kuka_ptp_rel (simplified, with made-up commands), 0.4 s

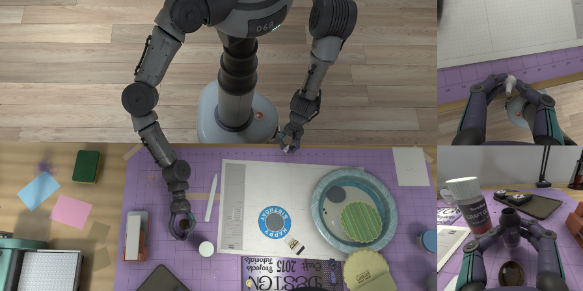R joints 36 55 116 65 -52 32 42, 468 -420 45, 93 -32 -18, -32 -95 1, 16, tips 0 -13 95, 8 14 97, -8 14 96. L joints 112 -23 16 87 -30 2 102, 375 -39 27, 32 -30 -90, -69 -72 0, 7, tips 0 10 95, 8 -8 97, -8 -8 96. Torso joints 286. Camera 580 -367 979, -30 15 -94, 45 90 0

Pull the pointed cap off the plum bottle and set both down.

R: PTP_REL {A1 0.18, A2 -2.75, A3 -0.36, A4 -5.34, A5 -4.69, A6 -1.10, A7 4.75}
R: GRIP(1.7)
R: SET_thumb({thumb_x 0.0, thumb_y -3.8, thumb_z 4.9})
R: SET_index({index_x 0.0, index_y 4.3, index_z 3.0})
R: SET_middle({middle_x 0.0, middle_y 3.2, middle_z 3.5})
L: PTP_REL {A1 -2.42, A2 -0.47, A3 -1.33, A4 -1.55, A5 0.23, A6 0.81, A7 -0.33}
L: GRIP(0.0)
L: SET_thumb({thumb_x 0.0, thumb_y 13.3, thumb_z 14.8})
L: SET_index({index_x 0.0, index_y -11.6, index_z 10.5})
L: SET_middle({middle_x 0.0, middle_y -10.8, middle_z 9.7})
